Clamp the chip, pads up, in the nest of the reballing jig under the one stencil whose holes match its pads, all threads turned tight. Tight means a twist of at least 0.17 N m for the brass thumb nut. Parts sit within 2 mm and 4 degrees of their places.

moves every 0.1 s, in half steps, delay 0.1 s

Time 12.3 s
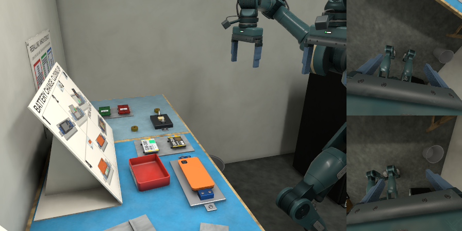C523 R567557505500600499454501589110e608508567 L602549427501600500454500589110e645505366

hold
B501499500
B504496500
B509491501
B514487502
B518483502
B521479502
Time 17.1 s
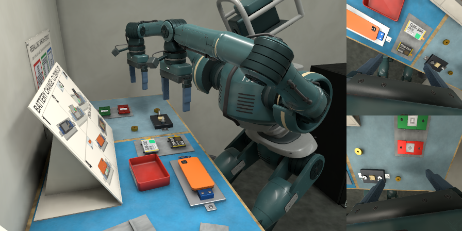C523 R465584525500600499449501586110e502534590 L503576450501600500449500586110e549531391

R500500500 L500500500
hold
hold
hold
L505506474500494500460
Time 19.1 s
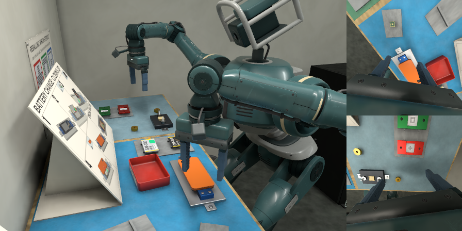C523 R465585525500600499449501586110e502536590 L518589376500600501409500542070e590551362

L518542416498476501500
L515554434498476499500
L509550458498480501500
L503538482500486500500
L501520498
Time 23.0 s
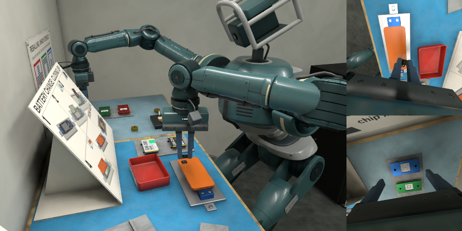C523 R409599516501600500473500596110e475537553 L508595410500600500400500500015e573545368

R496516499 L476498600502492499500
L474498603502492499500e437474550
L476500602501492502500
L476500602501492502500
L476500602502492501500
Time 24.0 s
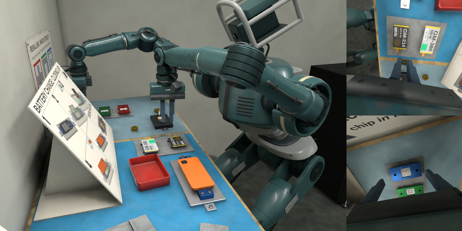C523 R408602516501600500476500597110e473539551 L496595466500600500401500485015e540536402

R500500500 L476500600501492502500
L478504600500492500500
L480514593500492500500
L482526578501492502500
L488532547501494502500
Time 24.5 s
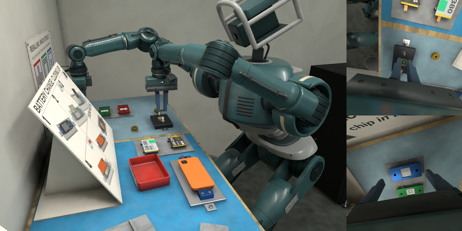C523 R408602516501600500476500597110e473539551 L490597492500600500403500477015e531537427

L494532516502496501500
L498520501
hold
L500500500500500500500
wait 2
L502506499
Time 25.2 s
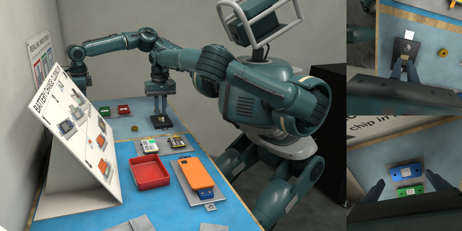C523 R408602516501600500476500597110e473539551 L489602496500600500403500474015e528540432

L503510497500498500500
L501512498
L499510498
L500508500
L500506500
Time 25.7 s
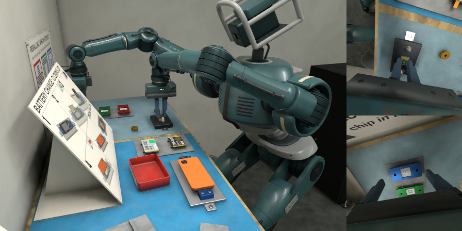C523 R408602516501600500476500597110e473539551 L490605496500600500404500473015e528541431

hold
L500502500500500500508
hold
hold
hold
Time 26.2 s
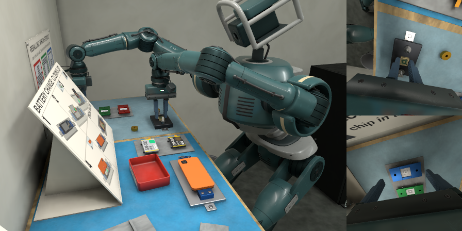C523 R408602516501600500476500597110e473539551 L489606496500600500404500473023e528541431

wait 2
R499512504501500502495 L500476500500500500540
R498524509 L503450495500504500540
R498532507 L512440470500512500540
R499534502 L523446442500520500536
R500526500 L533464423500524500500
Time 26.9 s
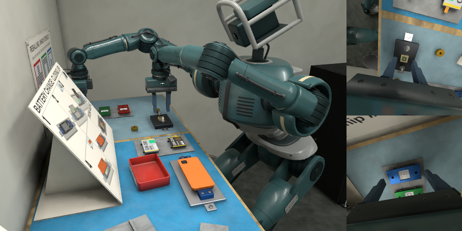C523 R408606517500600500476500597105e472541553 L491597493500600500403500477043e530538429

R500516500500500500485 L538484413498526499500e534484414
R500508500 L541496408498526499500
L542500405499526498500
R500500500500500500494 L540500406499526498500
L540502406499526498500
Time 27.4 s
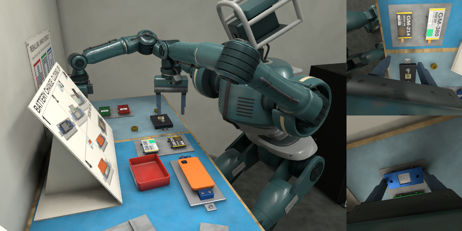C523 R408610517500600500476500597093e472542553 L501592470500600500400500501070e539535405

L540502406499526498500
L540502406499526498500
L541502408498526501500e565516428
L541502408498526501500e573518432
L538502413499526498500e567524442
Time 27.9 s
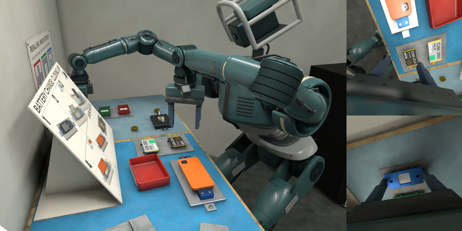C523 R408610517500600500476500597093e472542553 L511592444499600500403499526070e555540381

L535506422499524498500
L524508446498520499500
L514510467498516499500
L506506486
L503504495
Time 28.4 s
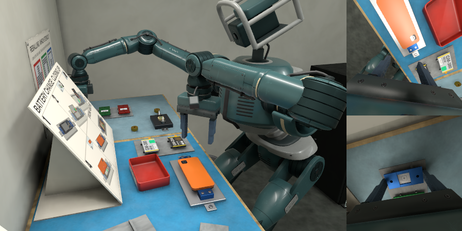C523 R408610517500600500476500597093e472542553 L519594426500600500411500546070e569546370

hold
hold
R502476499
R510450497
R537436490 L500498500
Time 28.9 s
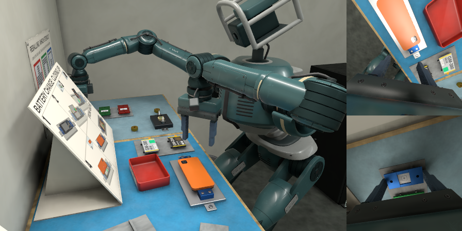C523 R408609517500600500476500597093e472541553 L519594426500600500411500546070e569546369

R566440482
R585460477
R596482473
R600496472499498498500
R602500472
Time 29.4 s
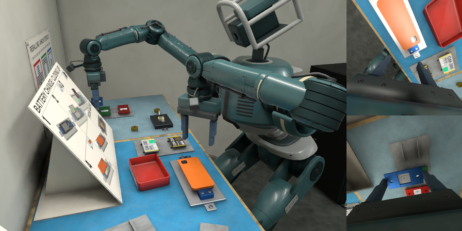C523 R426596511499600500476500597093e481532561 L519594426500600500411500546070e569546369

R602502472
R602502472
R602502472
R602502470502500499500
R602502470
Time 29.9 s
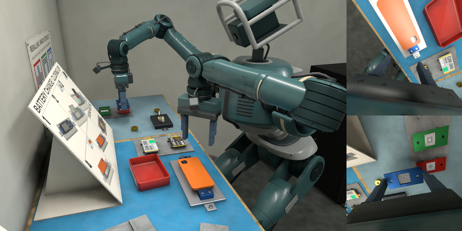C523 R453596503500600500475500597093e488527568 L519594426500600500411500546070e569546369

R600502470499498498500e508492500
R592508473e501496496
R582516475e495498489
R557520482e487508489
R531522492e486512494
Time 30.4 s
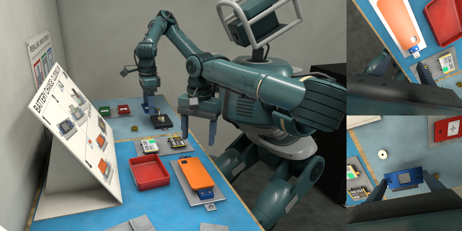C523 R479598495499600500474500596093e491523566 L519594426500600500411500546070e569546369

R512516497
hold
hold
hold
R502500499
R507500502
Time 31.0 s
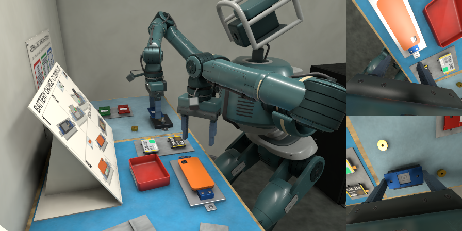C523 R483601494500600500474500596093e489524565 L519594426500600500411500546070e569546369

R511500503
R511500503
R509502504
R509502504
R509502504
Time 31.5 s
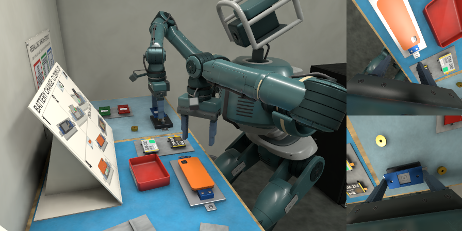C523 R486601494500600500474500596093e490524566 L519594426500600500411500546070e569546369

R511500503
R509502504500502500500
R507504502
R504508501
R502510501
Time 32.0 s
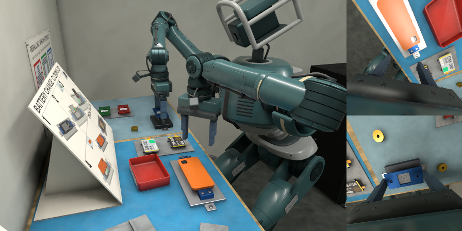C523 R488602495500600500474500597093e490524566 L519594426500600500411500546070e569546369

R500510500
R500510500
R500512500
R500512500
R500510500
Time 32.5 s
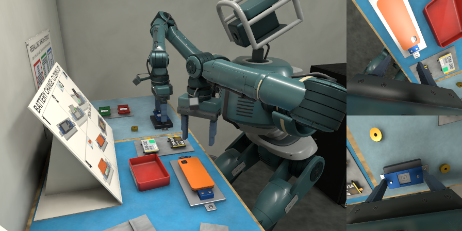C523 R488605495500600500474500597093e489524566 L519594426500600500411500546070e569546369

R500508500
R500506500
hold
hold
R500502500500500500510
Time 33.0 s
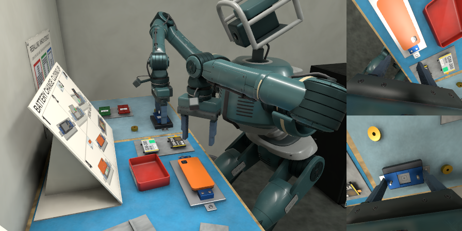C523 R488607495500600500474500597093e489525565 L519594426500600500411500546070e569546369

R500502500500500500509
R500500500
hold
R500496500500500500460
R500476500500498500460
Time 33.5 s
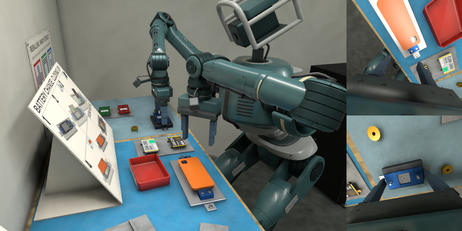C523 R488607495500600500474500597098e489525565 L519594426500600500411500546070e569546369

R495454497500490500460
R474450482500458500490
R451458464500422500490
R437478453502406499490
R432494450500404500500
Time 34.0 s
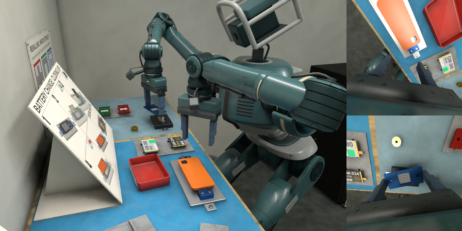C523 R481596490500600500438500579093e488525564 L519594426500600500411500546070e569546369

R433510452500404500500
R438520457500408500500e459534457
R459526470498422501500
R477526485498442501500
R492516494499468502500
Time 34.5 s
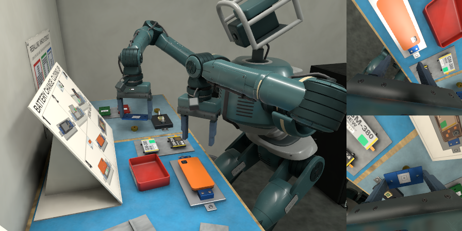C523 R466601480501600500400501509093e477532553 L519594425500600500411500546070e569546369

hold
hold
hold
R508484506500520500505
R521470515500542500500
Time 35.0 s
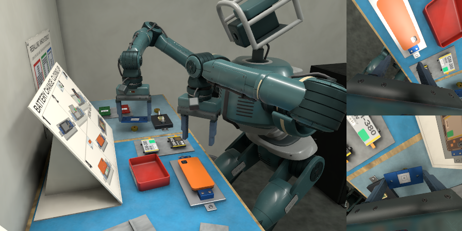C523 R465602480500600500400500502093e476534552 L519594426500600500411500546070e569546369

R538470527500560500500
R552480538500576500500
R560490544500584500500
R562500545502584499500e530486542
R559510542499584498500
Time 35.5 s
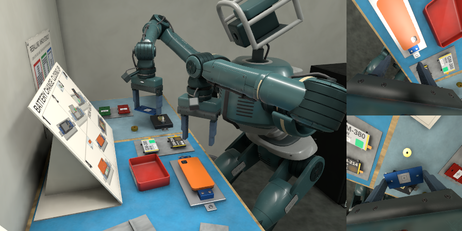C523 R478596488499600500422500563093e484527560 L519594426500600500411500546070e569546369

R552516538500582500500
R536520525500568500500
R518520512500550500500
R505514505502528499500
hold
